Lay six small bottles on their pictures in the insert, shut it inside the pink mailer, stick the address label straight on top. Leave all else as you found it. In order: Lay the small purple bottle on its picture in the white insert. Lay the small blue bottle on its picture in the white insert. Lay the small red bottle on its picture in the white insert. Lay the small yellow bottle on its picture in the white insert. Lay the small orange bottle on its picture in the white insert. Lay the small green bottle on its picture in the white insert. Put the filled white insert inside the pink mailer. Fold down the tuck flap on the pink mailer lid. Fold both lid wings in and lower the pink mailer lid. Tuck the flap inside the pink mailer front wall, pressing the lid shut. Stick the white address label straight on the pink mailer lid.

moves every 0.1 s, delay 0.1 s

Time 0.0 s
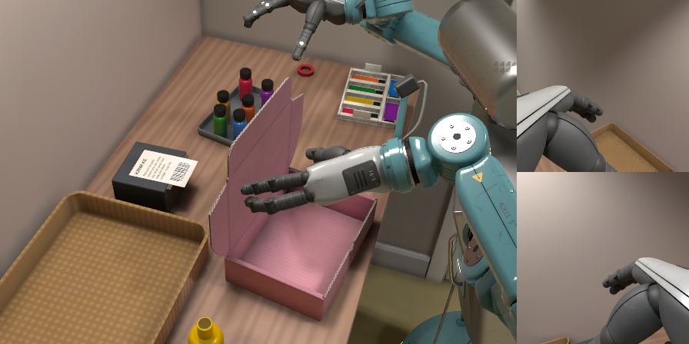C544 R510663500432542440429481567096t515488623i521606624m504606625e574694567 L512653403438553558571506571096t515512623i521394624m504394625e583654328

hold
Rm500498500
Ri498500500m500481499
Ri496500500m500456485
Ri495500500m501444462
Rm502457456
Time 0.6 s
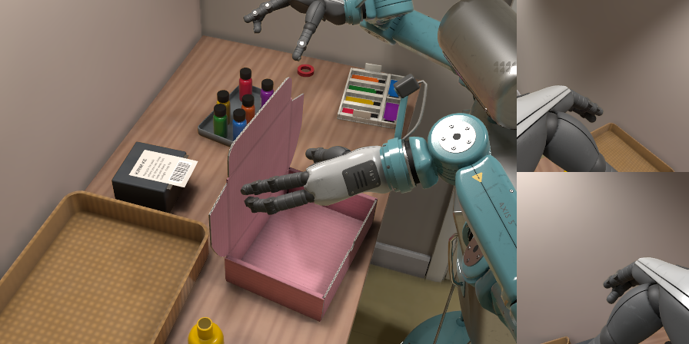C544 R510663500432542440429481567087t515488623i519605624m504574618e574694567 L512653403438553558571506571096t515512623i521394624m504394625e583654328

Ri498500500m502481467
Rm501495486
Rm501499493
Rm500500495
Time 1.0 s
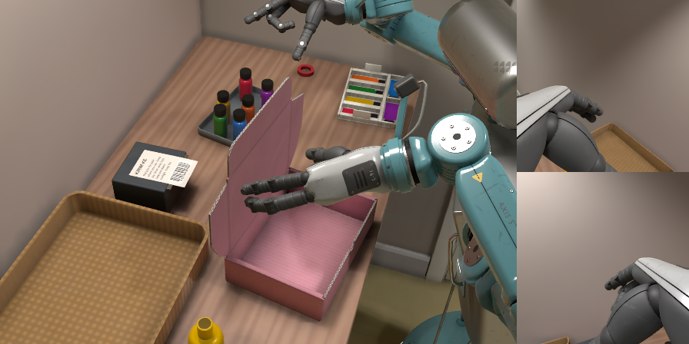C544 R510663500432542440429481567072t515488623i516605624m506544579e574694567 L512653403438553558571506571096t515512623i521394624m504394625e583654328

B500503496
B499511486
B497523471
B496535458
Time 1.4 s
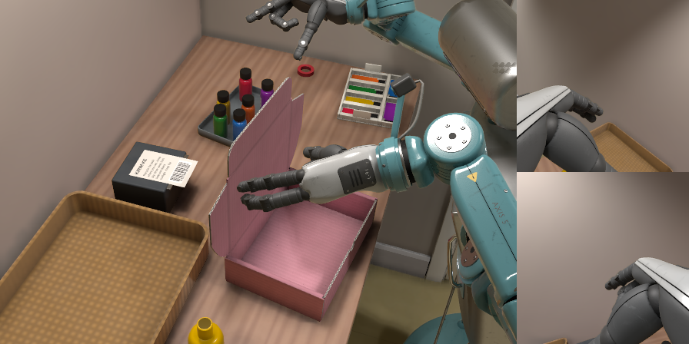C544 R511663501430542442431481569072t515488623i516605624m506544574e576694566 L510653404439553559572506569096t515512623i521394624m504394625e581654327

B496544446
B496551437
B496556431
B496558427
